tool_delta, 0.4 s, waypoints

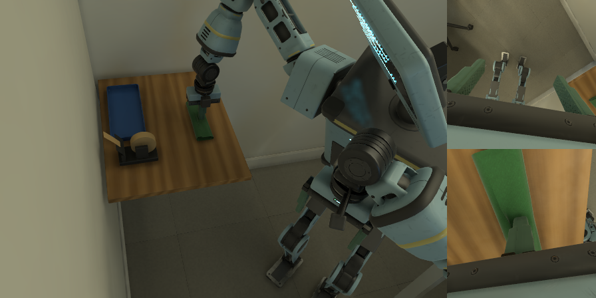R 9 931 987, -1 100 0, 97 1 26, 0. L 265 627 378, 0 100 0, -76 0 64, 110. Base. Camera 963, 7 74 66, 100 -10 0

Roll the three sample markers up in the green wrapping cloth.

R500504468499500500501 L500501500 B500500500
